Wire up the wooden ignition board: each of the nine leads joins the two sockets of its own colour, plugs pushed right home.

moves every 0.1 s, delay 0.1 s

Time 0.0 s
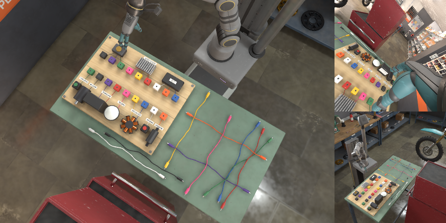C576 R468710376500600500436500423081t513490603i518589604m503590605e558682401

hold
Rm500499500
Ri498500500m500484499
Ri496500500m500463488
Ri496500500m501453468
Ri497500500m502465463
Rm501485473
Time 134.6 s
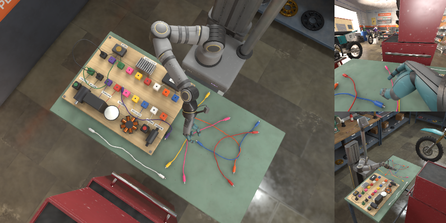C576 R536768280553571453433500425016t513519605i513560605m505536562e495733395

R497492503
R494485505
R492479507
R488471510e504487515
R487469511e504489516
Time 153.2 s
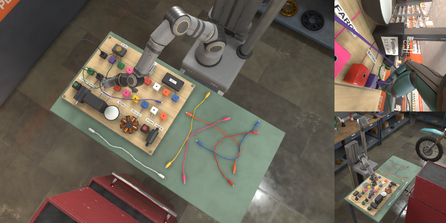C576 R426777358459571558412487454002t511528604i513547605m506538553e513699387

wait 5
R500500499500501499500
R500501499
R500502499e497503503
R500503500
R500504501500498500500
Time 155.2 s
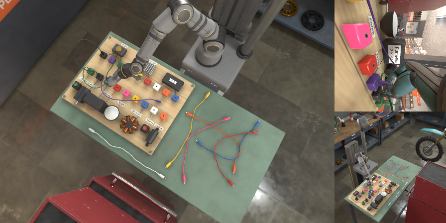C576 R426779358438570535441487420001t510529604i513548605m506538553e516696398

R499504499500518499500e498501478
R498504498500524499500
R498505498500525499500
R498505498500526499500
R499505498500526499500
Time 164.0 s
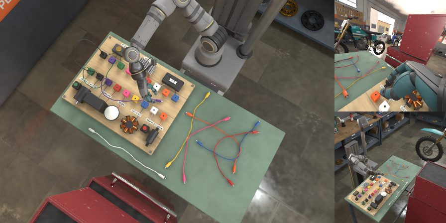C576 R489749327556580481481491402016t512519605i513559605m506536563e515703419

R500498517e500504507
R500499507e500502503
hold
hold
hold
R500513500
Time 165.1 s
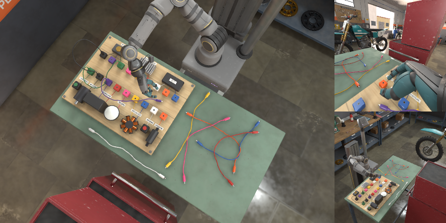C576 R490757333564576487480500402016t512519605i513559605m506536563e513708423

R500514500
R500509500
hold
R500502499
hold
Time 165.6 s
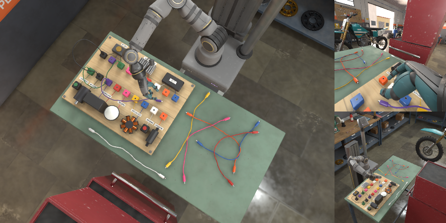C576 R490763333563576487480500402016t512519605i513559605m506536563e512710423

hold
hold
R500511500
R501522501500498499500
R502536501500497498500
R502543501500496498500
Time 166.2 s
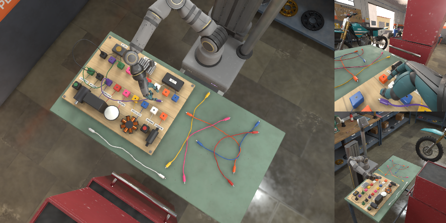C576 R490767333564576488481500402016t512519605i513559605m506536563e511711423

R501544501500496498500
R501540500
R500534500500498499500
R501527500
R500521500
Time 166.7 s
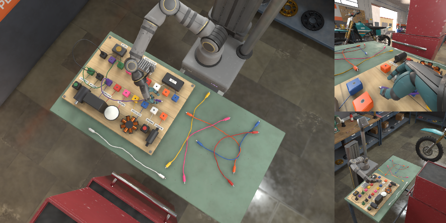C576 R491783333566574490485500401016t512519605i513559605m506536563e505720422

R500516500
hold
hold
hold
hold
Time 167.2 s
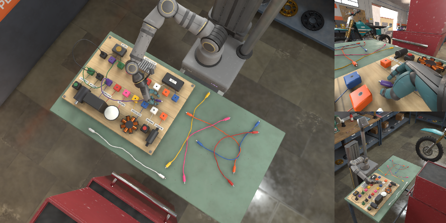C576 R491788333566574490486500401016t512519605i513559605m506536563e504723421

hold
R500503500500500503500
R501505500501501506500t501503500i500497500
R501505500501501506500t501505500i500495500
Rt500505500
Rt499505500i500495500
Rt499505500i500494500
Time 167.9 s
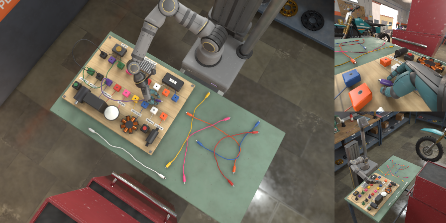C576 R491789333562578490485500401011t514523605i513556606m506536563e504721422

Rt499505500i500494500
Rt499505500i500492500
Rt499505500i500491499
Rt499505500i501490499
Rt500502499
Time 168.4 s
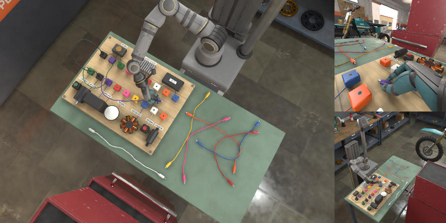C576 R491789333562578490485499401002t513529605i513552607m506536563e505721422

Rt500509497i502487496m500500499
Rt501516494i503480492m500500497
Rt502522491i504476489
Rt501521491i503478489m500500497
Rm500500497
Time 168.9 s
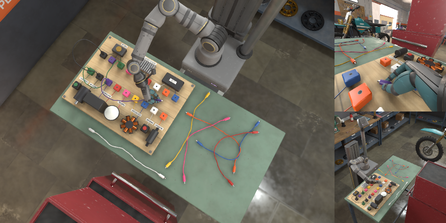C576 R491789333562578490485500401000t514530605i514549606m506536560e505721422

hold
Ri503478490m500500497
R500502500
hold
R500500500m500500498
R500496500e501500503
R500488500500500501500
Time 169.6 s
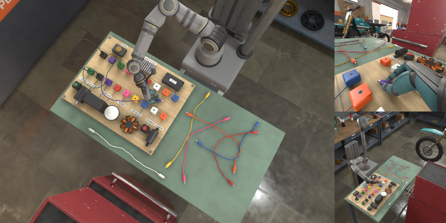C576 R491789334562578490485500401000t514530604i514549606m506537555e505721422

R500477500t501517493i503481492m500501498
R499465501501499504500t501511496i502486495
R497454502501497510500t501510497i501489496
R493446507502496517500
R487442513502495521500t502513496i502487496
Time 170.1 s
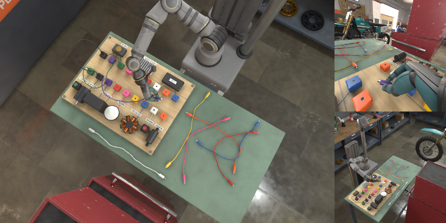C576 R490780334559580491486500401001t513529604i513549606m506538553e508716423

R480443520502494523500t502515495i502485495
R473447526502494524500t502517494i503483494
R467451530502494524500t503519493i504481492
R463456534501494525500t503521492i504479491e522487510
R461462536501494525500t503521491i504478490e517493512
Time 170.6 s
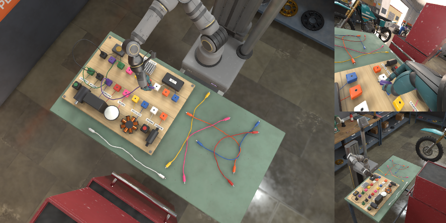C576 R482758342532595497493500400001t513530605i513549606m506538553e519702425

R458471540500494525500e513499514
R455480542500494525500
R453489544500494525500t502515495i502484494
R451495545499494525500t502509497i501489496
R451499545499494525500t502510496
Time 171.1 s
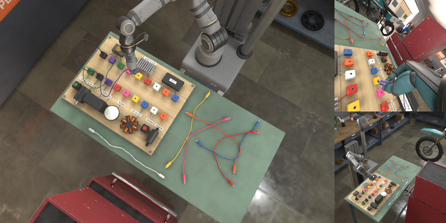C576 R464747358498600499501499400001t513530604i514549606m506538553e525701430

R451501545499494525500
R451501545498494525500
R451503545498494525500
R452505546497494525500
R456516542497495525500
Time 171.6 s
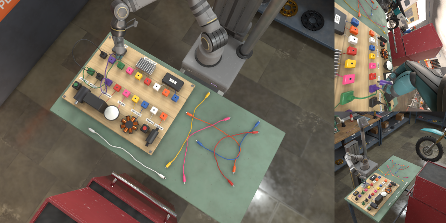C576 R444747377465594496510500401002t513529604i514549606m506538553e526708437

R463531535496495525500
R474546525496495524500
R486557514496494523500
R495557507496495520500
R499551501497497515500
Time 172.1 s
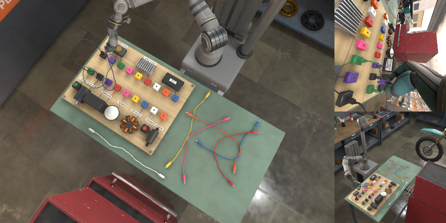C576 R430759390437577488518500402002t513529604i514549606m506538553e526722447

R501540499498498509500e505533512
R501527498t503512497i501490497
R500517499
R500510499
R500506499
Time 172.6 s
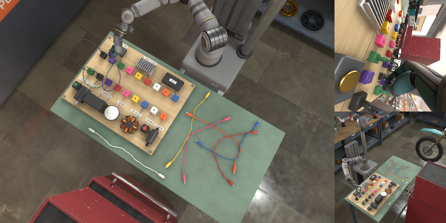C576 R429774391427567484521500402001t514530604i514550606m506538553e528735452

hold
Rt501510497i501488496
hold
hold
hold
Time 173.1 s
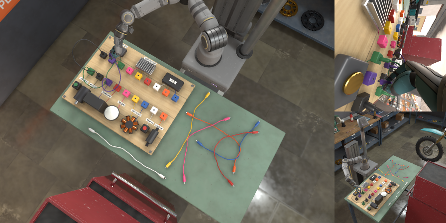C576 R430776391428567484521500402001t514530605i513550606m506538553e528735452

R499501499501500496500
R498503499502500492500
R498505499502500492500
R498507499
R499507499
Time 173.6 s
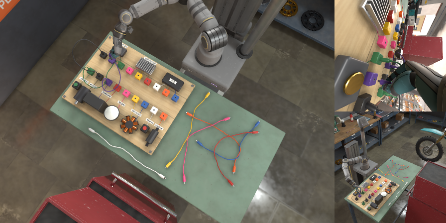C576 R429776391432571485521500402001t514530605i513550606m506538553e526734451

R500507499
R500506499
R500505500501499500500
R499505501501493500500
R499505502501485500500
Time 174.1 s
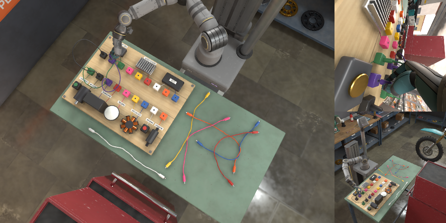C576 R429779391433573485521500402001t514530605i513550606m506538553e525735450

R498505502500479500500
R498505502500476500500t501512495i502486495
R498504502500475500500t501514495i503484494
R498504502500474500500t501516494i503482493
R497504502500475499500t502518493i504480492
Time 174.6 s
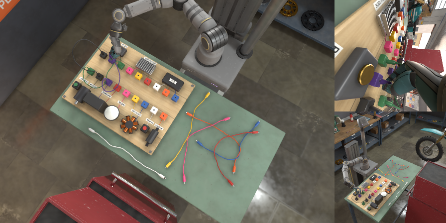C576 R429780391438573469545500411001t514530604i513550606m506538553e519741447

R497504501500478499500t502520492i504478491
R498504500500491500500i504477490
R500504499501506500500
R501504499501518500500i504477490
R501504499501524500500
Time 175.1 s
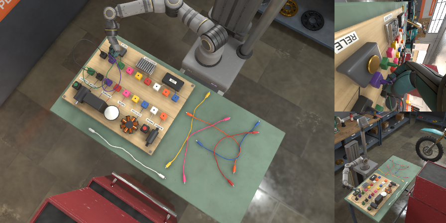C576 R429781391447572456563500422000t513531604i514550606m506538553e513743441

R501504499500525500500
R501503498500526500500e526491520
R501503498500526500500
R501503498500524500500
R500503500500510500500
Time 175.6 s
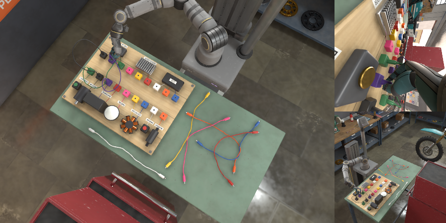C576 R429781391435573476535500406000t513531604i513550606m506538553e522739449

R499503501500497499500
R499503502500491500500
hold
R499503501
R499503500
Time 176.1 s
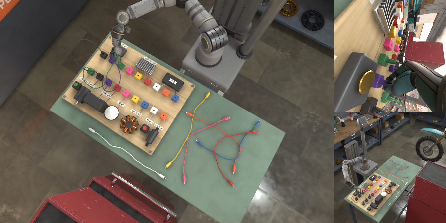C576 R429781391435572478531500405000t513531604i513550606m506538553e523739450

R499503500501499499500
Rt504520492
hold
hold
hold
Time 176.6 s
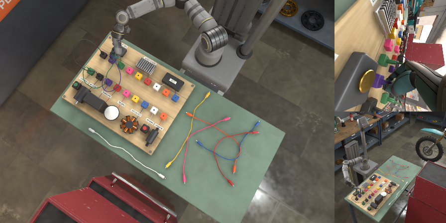C576 R429781391435573477533500406000t513531604i513550606m506538553e523739449

R498504501501493500500t505527486i506470484
R497505502501485500500t505529485i507468482
R497505502500478500500t505530484i507467481
R497506502500475500500
R497506502500475500500
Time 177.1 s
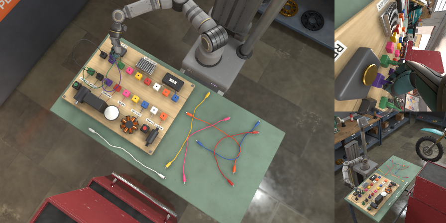C576 R429782391439573468547500412000t513532604i513550606m506538553e520741447

R497505502501476500500
R498503501501482500500
R499501500t503522490i505473488
R499500499t501508497i502490497
R500499499t499499500i500501500
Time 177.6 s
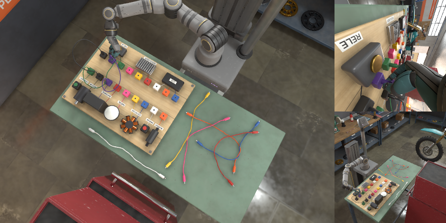C576 R429782391449572453568500426000t514532604i513551607m506538553e511744439

R500499498t499498500
R500498498t499498500i500501499
Rt500498500i500501500
Rt499495500i499505499m500500501
Rt499490500i500507499m500500502
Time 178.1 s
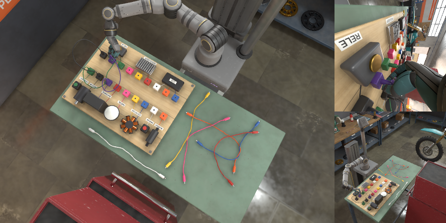C576 R429781391450573453568500427005t514528604i513553606m506538553e510743438

Rt499492500i500505499m500499506
R500500500t499496501i500502500m500499504
Rt500498500i500501500m500500505
R502496502i500501500m499500505
R505492505t500499500m500500502
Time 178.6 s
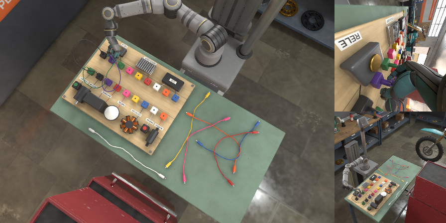C576 R429781391450573453568500427015t512520604i513559606m506537559e510743438

R508486508m500500502
R511483509
R513479512
R514478512
R511481510m500500501
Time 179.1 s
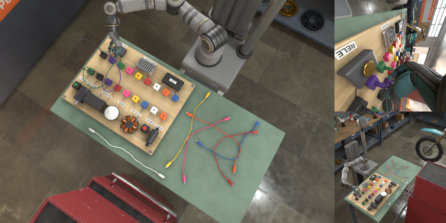C576 R432775395449573454568501427017t512519604i513560606m506536562e513741442

R508488506
hold
hold
hold
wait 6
R503483502
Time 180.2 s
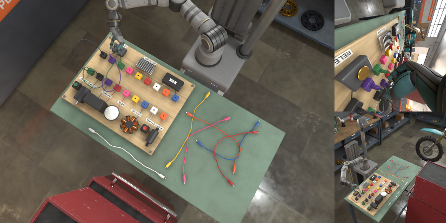C576 R435771397450573453568500427017t512519605i513560606m506536562e517738444

R506467505e503488502
R509452508e506484503
R510447508e505479501
R510446509e506478500
R510448508
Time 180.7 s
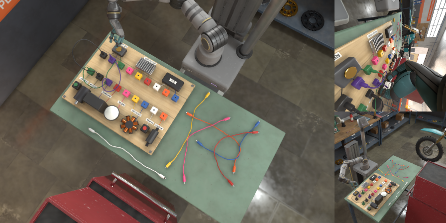C576 R438757399449573454568501427017t512519605i513560606m506536562e518734445

R507463506
R505479503
R502492500
hold
hold
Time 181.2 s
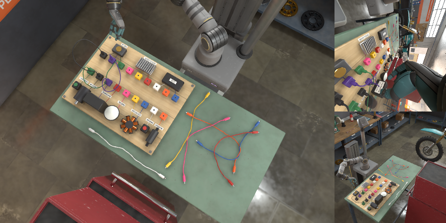C576 R440746401450573454568501427017t512519605i513560606m506536562e520728445

hold
R499500498
R499498492499499500500
R498496479499497500500
R497492462498495500500
R498488442498493500500
R500484424497491500500e480489474
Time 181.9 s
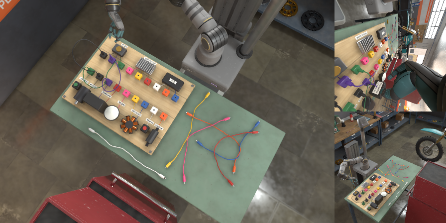C576 R440745397451572451570500428017t512519605i513560606m506536562e518728443

R506480405496489500500e479486468
R515476388494487500500e476484461
R528473373493485499500e476483454
R544471361492483497500e477482446
R563469352492482496500e481480439
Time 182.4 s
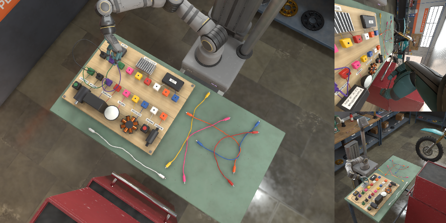C576 R442737359459569441580496440017t512519605i513560606m506536562e509722430

R583467348491482493500e485480433
R603465348490483489500e491480428
R619462352488486482500e497482425
R630459359487491474500e504484423
R636457368488497464500e511487423
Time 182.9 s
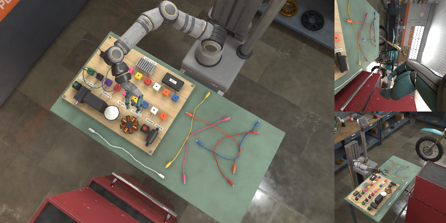C576 R473724299482564425590481461017t512519605i513560606m506536562e502714404

R636457378492503455500e518491424
R633461391498508447500e524494426
R629469404505512443500e531496429
R624481418512515441500e537497434
R616496431519518442500e542498440
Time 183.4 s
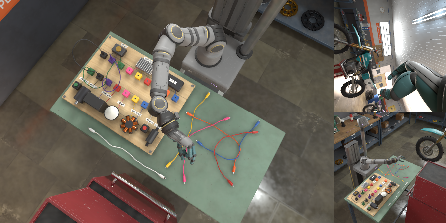C576 R525708250515557419562431463017t512519605i513560606m506536562e508710373

R601513443526521443500
R581531455531525447500
R561545466535528451500e540505462
R544556478536529457500e536507468
R533563488536529463500e532508474
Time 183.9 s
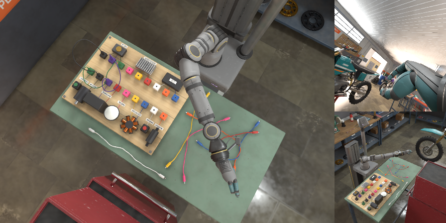C576 R564712226538560429488428432017t512519605i513560606m506536562e525709352

R525565498535528470500e530507479
R520562506533526476500e527506483
R518555512529523481500e523505486
R515547515525519486500e519505489
R512537515520515490500e515504492
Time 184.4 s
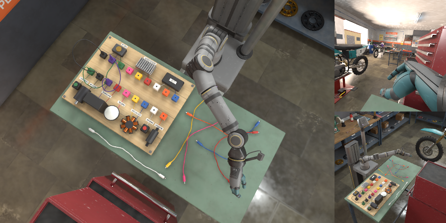C576 R575737225543571444438478425017t512519605i513560606m506536562e536712343

R508527512515511493500e512503494
R505516508509507496500
hold
hold
hold
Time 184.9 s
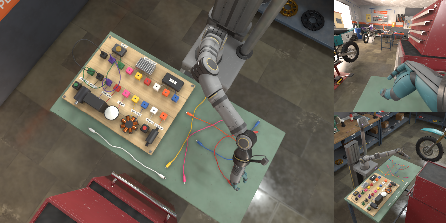C576 R579748229543576452426499433017t512519605i513560606m506536562e540713341

R499499501
hold
R499500501
R499512501
R499528500
R499540500
R499544500
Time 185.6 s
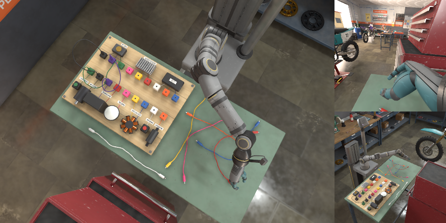C576 R579753229543576452426499433017t512519605i513560606m506536562e540714341

R499537501
R499530501
R499519501
R499512501
R499506501
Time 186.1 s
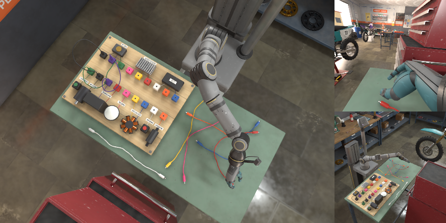C576 R579766229543576452426499433017t512519605i513560606m506536562e539718339

hold
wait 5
R499499501
R499499502
hold
hold
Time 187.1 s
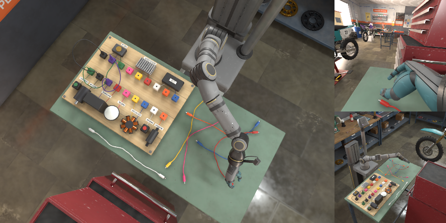C576 R579767230543576452426499433017t512519605i513560606m506536562e539718339

hold
R499510501499500498500
R498521501498500497500
R498535502497501496500
R498542502496501496500e494519494
R498544502496501496500
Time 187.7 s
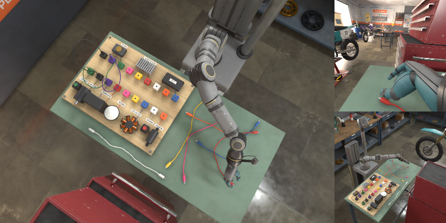C576 R578772230545574450426500433017t512519605i513560606m506536562e538720338

R499540501
R499533501
R499527501499500499500
R499521501
R499515501
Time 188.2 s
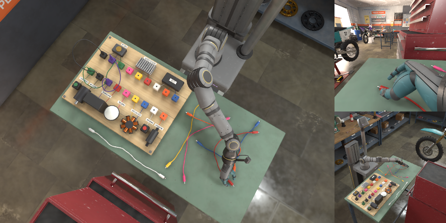C576 R578788230547571447425500434017t512519605i513560606m506536562e537727336

R499509500
hold
hold
hold
hold
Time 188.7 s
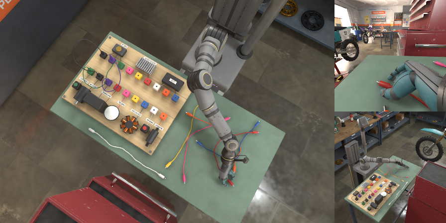C576 R578792230547571447425500434017t512519605i513560606m506536562e537730335

R500502501
R500505502t500503500i500496500
Rt500505500i500494500
Rt500505500i500494500
Rt499505500i500494500
Rt499504500i500493500
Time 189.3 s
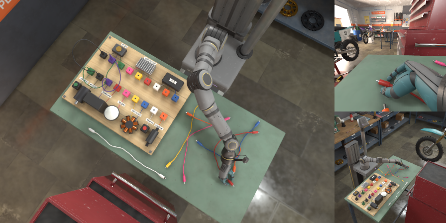C576 R578792230547571447425500434010t513523605i513556606m506536562e537730335

Rt499505500i500492499
Rt500505500i501491499
Rt500505499i501492499
Ri500495499
Rt500511496i502489495m500500498
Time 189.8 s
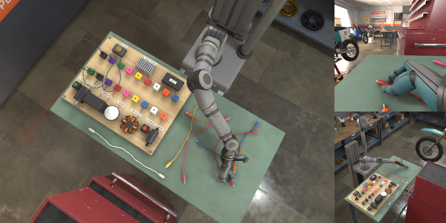C576 R578792230547571447425500434003t514527605i513549606m506536563e537730335

Rt501519493i503482492m500500497
Rt501521492i504480491
R500502500i503480491m500500497
Rm500500497
hold
